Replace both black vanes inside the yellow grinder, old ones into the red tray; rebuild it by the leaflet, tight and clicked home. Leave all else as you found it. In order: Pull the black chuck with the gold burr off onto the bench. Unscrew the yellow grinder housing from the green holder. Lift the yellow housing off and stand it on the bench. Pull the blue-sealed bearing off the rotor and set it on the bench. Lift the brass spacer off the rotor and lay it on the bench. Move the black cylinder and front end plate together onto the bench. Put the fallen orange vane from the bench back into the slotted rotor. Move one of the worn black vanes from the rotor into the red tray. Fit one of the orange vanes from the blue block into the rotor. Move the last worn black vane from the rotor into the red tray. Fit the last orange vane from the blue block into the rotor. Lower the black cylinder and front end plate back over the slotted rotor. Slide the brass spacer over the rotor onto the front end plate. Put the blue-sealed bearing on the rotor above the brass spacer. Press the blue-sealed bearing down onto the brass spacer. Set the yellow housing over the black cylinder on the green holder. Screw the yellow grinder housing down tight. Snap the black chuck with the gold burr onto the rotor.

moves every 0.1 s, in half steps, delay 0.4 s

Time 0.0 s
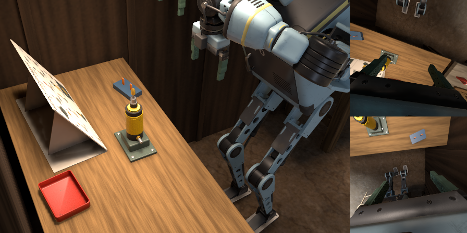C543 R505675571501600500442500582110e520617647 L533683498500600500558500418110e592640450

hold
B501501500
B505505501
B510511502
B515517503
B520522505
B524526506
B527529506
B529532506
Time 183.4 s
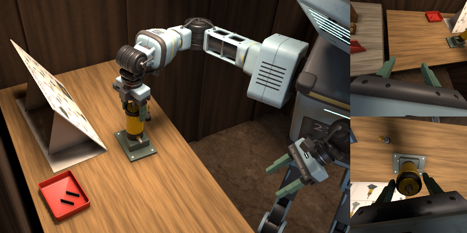C543 R477735500500600500580500440072e529690557 L574716419430571489484500599068e654651365

R500500500501384498500
R500500500498386499500
R500500500498386499500e501494503
R500500500500386500460
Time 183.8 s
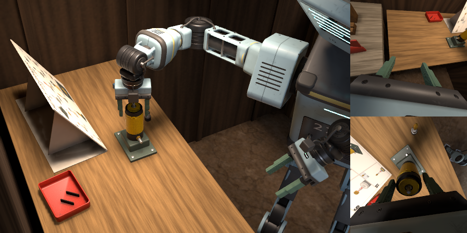C543 R477735500499600500598500521072e529689557 L574716419430571489484500599068e654651365

R500500500500418500460
R500498500500466500460
R500500500500494500490
R500500500500502500490
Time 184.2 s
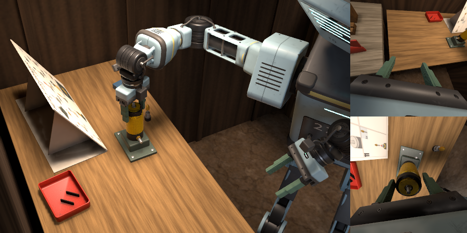C543 R477735500500600500548500588072e529688557 L574716419430571489484500599068e654651365

R500500500500534500490
R500500500500580500500
R500500500500608500500e500500500
R500500500500614500500
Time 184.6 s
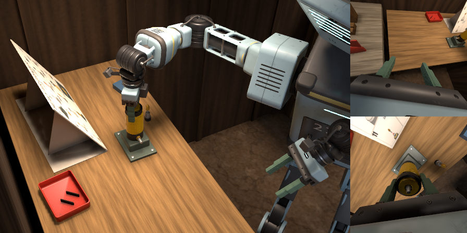C543 R477735500500600500514500599059e529688557 L574716419430571489484500599068e654651365

R500500500500614500500
R500500500500614500500
R498500499500614500500e500502500
R498500499500614500500
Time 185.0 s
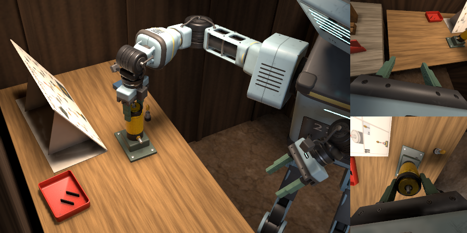C543 R477735500500600500559500581059e529688557 L574716419430571489484500599068e654651365

R498500499500616500500
R498500499500616500500e500500500
R498500499500614500500
R498500499500616500500
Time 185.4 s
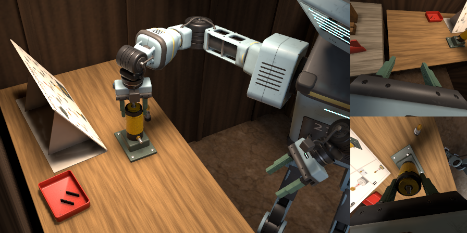C543 R477735500500600500600500509059e529689557 L574716419430571489484500599068e654651365

R498498499500614500500
R498498499500614500500e500502500
R498498499500616500500
R498498499500616500500
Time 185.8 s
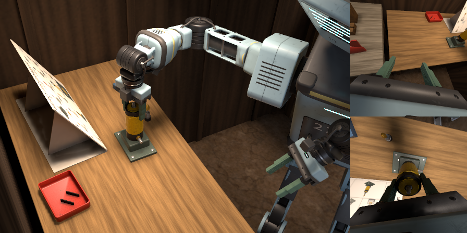C543 R477735500500600500572500430059e529690557 L574716419430570489484500599068e654651365

R498498499500614500500
R498498499500614500500e498496499
R497498501500614500500
R497498501500614500500
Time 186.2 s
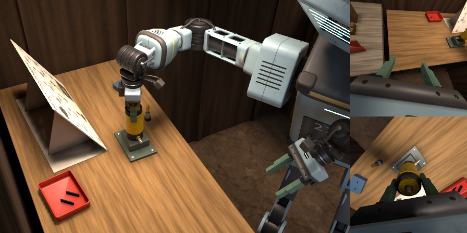C543 R477735500500600500494500400059e529691557 L574716419430571489484500599068e654651365

R497498501500614500500
R498498499500616500500
R500498500500616500500
R499498502500586500500e500498500
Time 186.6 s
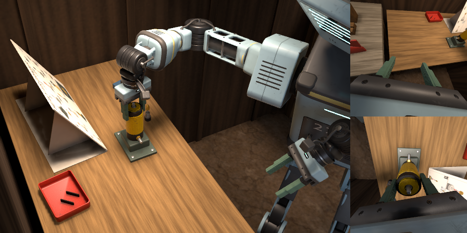C543 R477735500500600500421500439059e529691557 L574716419430571489484500599068e654651365

R499498502500538500500
hold
hold
R500498500501500498513
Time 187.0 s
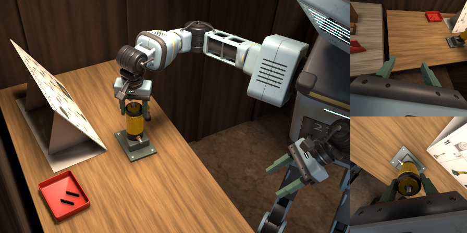C543 R477735500500600500402500520059e529693556 L574716419430571489484500599068e654651365

hold
R500498500500500500500
hold
hold
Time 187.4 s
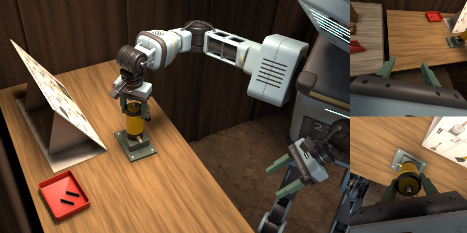C543 R477735500500600500407500536059e529693557 L574716419430571489484500599068e654651365

R500500500500470500500
R500500500500424500500
R500500500500396500500
R500500500500386500500
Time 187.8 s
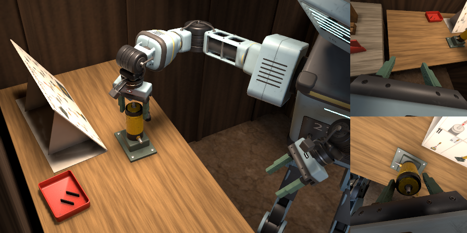C543 R477734500500600500407500536072e529692557 L574716419430571489484500599068e654651365

R500500500500384500500
R500500500500386500500e499488502
R500500500500386500500
R500500500500386500500
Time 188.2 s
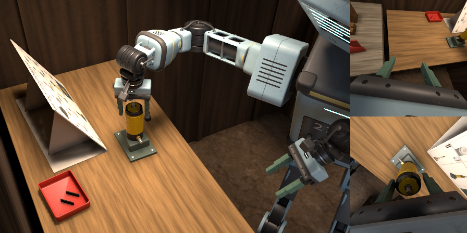C543 R477734500500600500400500490072e529692557 L574716419430571489484500599068e654651365

R500500500500386500500
R500500500500384500500
R500500500500384500500
R500500500500386500500e501494503
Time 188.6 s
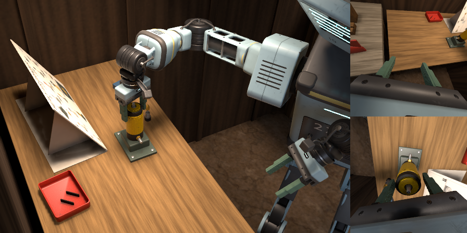C543 R477735500500600500443500418072e529691557 L574716419430571489484500599068e654651365

R500500500500386500500
R500500500500384500500
R500500500500386500500
R499500502501386498500e501494503
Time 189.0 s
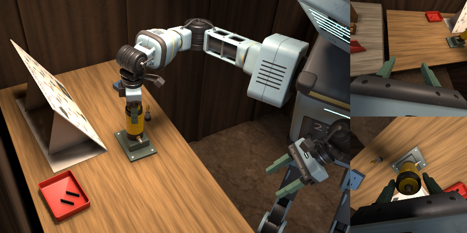C543 R477735500500600500525500403072e529691557 L574716419430571489484500599068e654651365

R499500502501386498500
R500500500500386500500
R500500500498386499500e501492503
R500500500500386500500
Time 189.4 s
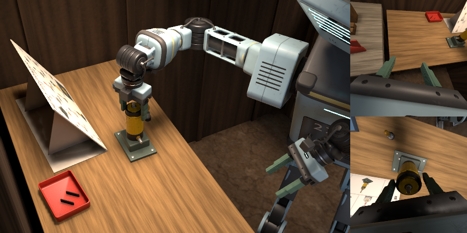C543 R477735500500600500589500455072e529690557 L574716419430571489484500599068e654651365

R500500500500386500500
R500500500500384500500
R500500500500386500500
R500500500500386500500
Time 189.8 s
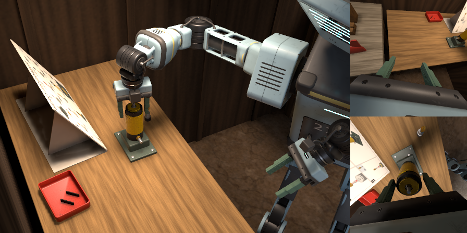C543 R477735500500600500593500538072e529688557 L574716419430571489484500599068e654651365

R500500500501386498500e496490499
R500500500501408498460
R500500500500450500460
R500500500500486500460
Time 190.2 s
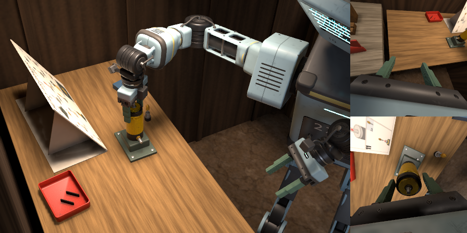C543 R477735500500600500532500595072e529688557 L574716419430571489484500599068e654651365

R500500500500500500460
R500500500500502500490
R500500500500500500490
R500500500500522500490
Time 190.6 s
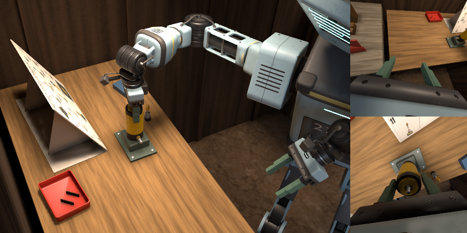C543 R477735500500600500470500595059e529687557 L574716419430571489484500599068e654651365

R500500500500566500500
R500500500500600500500
R500500500500612500500
R500500500500614500500e500500500
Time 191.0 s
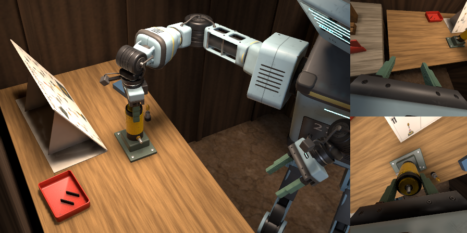C543 R477735500500600500471500596059e528687557 L574716419430571489484500599068e654651365

R500500500500616500500
R500500500500616500500
R500500500502616501500
R500500500502614501500e498496499
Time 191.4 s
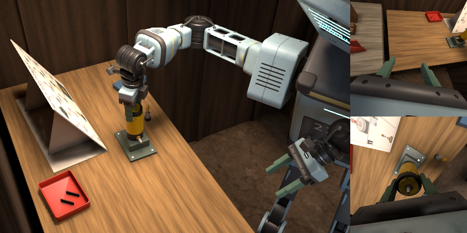C543 R477735500500600500542500591059e529688557 L574716419430571489484500599068e654651365

R498500499500614500500
R498500499500614500500
R498498499500614500500
R498498499500614500500
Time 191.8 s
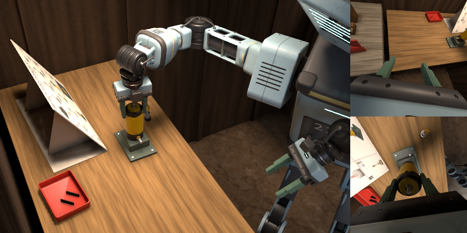C543 R477735500500600500596500527059e529689557 L574716419430571489484500599068e654651365

R498498499500614500500e500500500
R498498499500616500500
R498498499500616500500
R498498499502614501500
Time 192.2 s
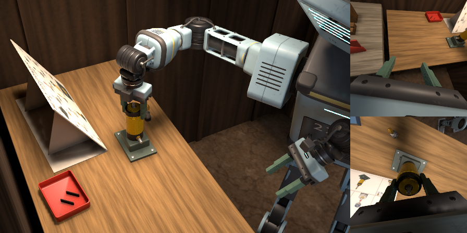C543 R477735500500600500584500446059e529690557 L574716419430571489484500599068e654651365

R498498499502614501500e498498499
R497498501502616501500
R497498501502616501500
R497498501502614501500
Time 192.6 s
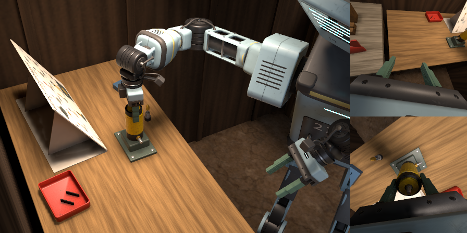C543 R477735500500600500514500401059e529690557 L574716419430571489484500599068e654651365

R497498501502592501500
R497498501502548501500
hold
hold
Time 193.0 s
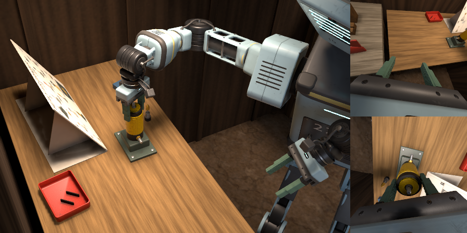C543 R477735500500600499434499425059e529691557 L574716419430571489484500599068e654651365

R497498501501534498500
R497498501501568498500e498496499
R499498502502582501500
R500498500502582501500
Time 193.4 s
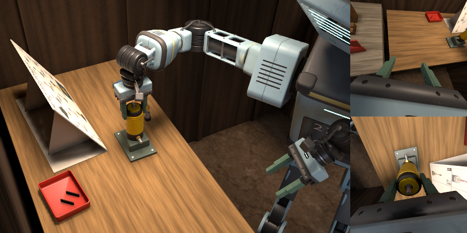C543 R477735500500600499414499449059e529692557 L574716419430571489484500599068e654651365

R498498499500584500500
R498498499500580500500
R498498499500552500500
R498500499
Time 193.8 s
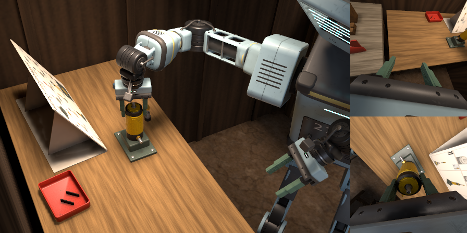C543 R477735500500600500400500491059e529692557 L574716419430571489484500599068e654651365

hold
hold
R500500500500504500514
hold
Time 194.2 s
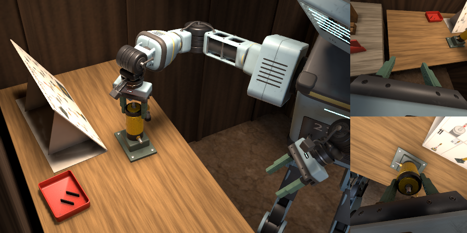C543 R477735500500600500406500534059e529693556 L574716419430571489484500599068e654651365

hold
R500500500
R500488500
R500470500
R501454503500496500500
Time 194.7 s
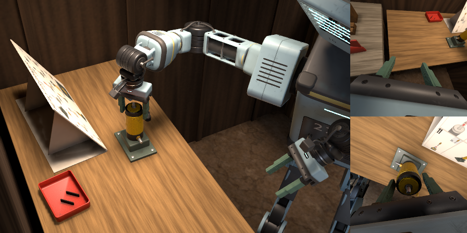C543 R477735500500600500407500536073e529693556 L574716419430571489484500599068e654651365

R502446505500492500500e494486498
R506454517500482500500e503476508
R510472536500470500500e520486521
R517496556500456500471e539504532
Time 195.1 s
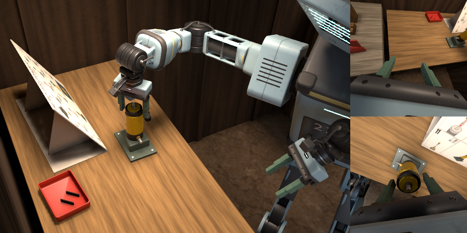C543 R477732500500600500407500536073e528693556 L574716419430571489484500599068e654651365

R523514573500448500500
R526530583501446498500
R526544583501446498500
R524552571500450500500
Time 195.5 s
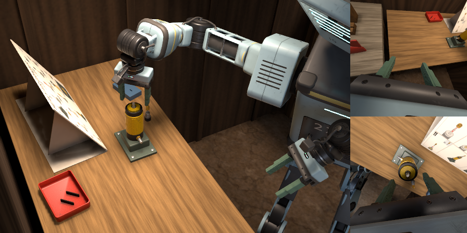C543 R478722504500600500403500523073e530690558 L574716419430571489484500599068e654651365

R519558561500456500500
R514562548500462500500
R509566533500470500500
R505560519500478500500
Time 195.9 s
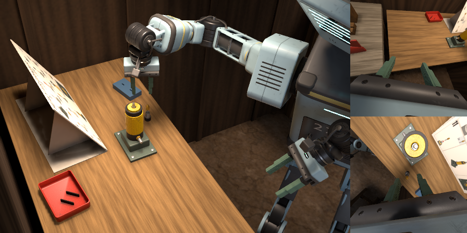C543 R483728521500600500401500484044e542694566 L574716419430571489484500599068e654651365

R503548508500488500500
R501530503
R500514500
hold
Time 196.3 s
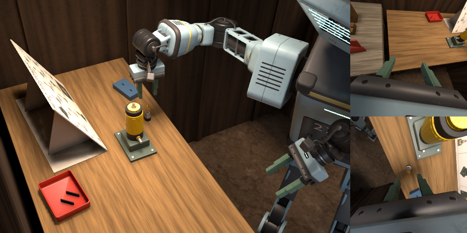C543 R486741532500600500410500457044e553697570 L574716419430571489484500599068e654651365

R500500500
hold
R500508500
R497524497
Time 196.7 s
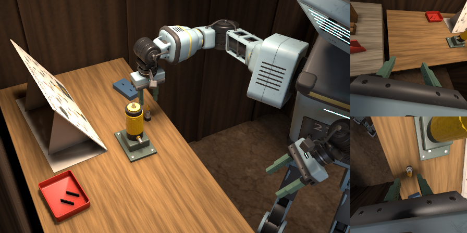C543 R487749533500600500412500452044e554699571 L574716419430571489484500599068e654651365

R495542496
R496558499
R500560500
R500548500
R500530500
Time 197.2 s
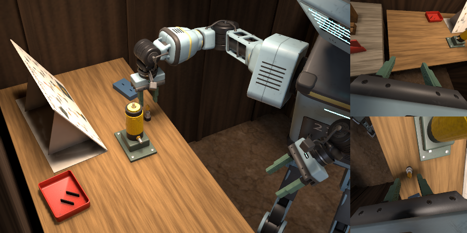C543 R487751532500600500412500452044e554699570 L574716419430571489484500599068e654651365

R500516500
R500508500
R500504500
hold
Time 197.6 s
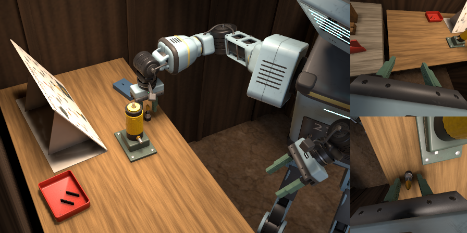C543 R486763532500600500412500452044e554703569 L574716419430571489484500599068e654651365

hold
R500500500500500500460
R500500500500500500460
R500500500500500500460
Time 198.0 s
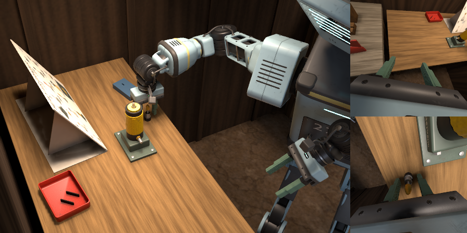C543 R486765532500600500412500452044e554703569 L574716419430571489484500599068e654651365

hold
hold
hold
R500488500
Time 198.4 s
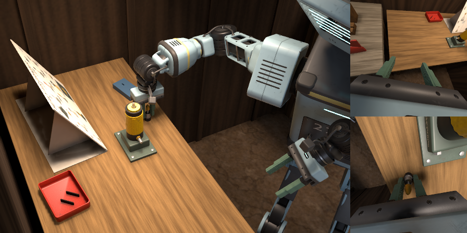C543 R486765532500600500412500452019e554703569 L574716419430571489484500599068e654651365

R501468498500498500500
R500442496500494500500
R497418490500488500500
R495406481500484500500
R492402471500480500500
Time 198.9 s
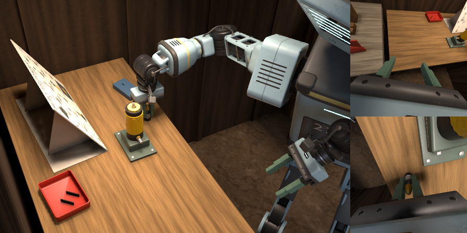C543 R486764532500600500412500452017e554703569 L574716419430571489484500599068e654651365

R488402463500476500500
R486406454500474500500
R484408442500470500500
R482412435500464500500
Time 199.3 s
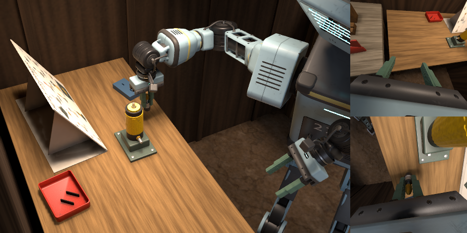C543 R486748530500600500416500445017e552699570 L574716419430571489484500599068e654651365

R480420430500462500500
R479430427500462500500
R480450435500464500500
R484476447500466500500
